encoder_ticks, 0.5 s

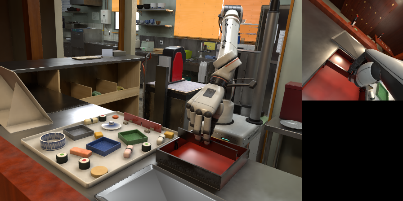R joints -24 -9 131 -42 34 40, 507 154 1026, -3 -4 -100, 100 -1 -3, 0, tips 21 57 177, 33 77 178, 9 77 177, -14 60 80, -31 59 72. Torso joints 531. Base. Camera 1295 524 1407, -75 -60 -28, -64 77 5
1773,1944,3542,1572,2439,2503,0,21,57,177,33,77,178,9,77,177,-14,60,80,-31,59,72,531,0,0,2048

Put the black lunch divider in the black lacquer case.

1786,1947,3554,1607,2403,2497,0,24,82,167,31,64,173,8,66,172,-14,61,79,-30,59,72,531,0,0,2048
